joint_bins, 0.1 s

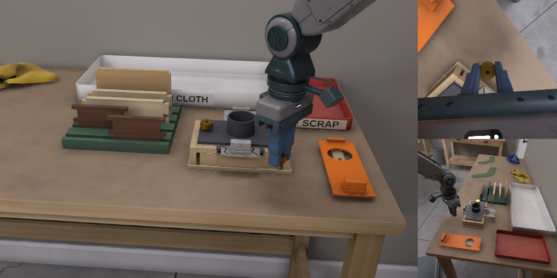R joints 17 19 34 118 -15 46 -7, 473 83 76, 1 0 -100, -53 85 0, 23. Torso joints 434. Camera -186 422 496, 84 -26 -47, -28 -96 2

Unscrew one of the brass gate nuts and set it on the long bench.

122 133 121 130 126 121 148 33 128
